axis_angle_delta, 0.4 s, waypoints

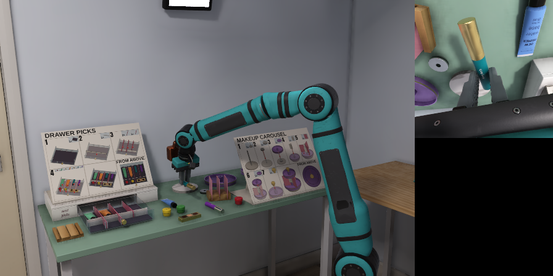R 783 130 83, 28 -15 -95, 27 96 -7, 18. Base. Camera -419 1305 618, 66 -73 -20, -75 -67 -2

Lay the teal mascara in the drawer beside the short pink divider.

position: 5.6 16.9 1.6; rotation: 0.65 -0.31 -0.69 3.1; gripper: 1.6
base: 0.0 0.0 0.0
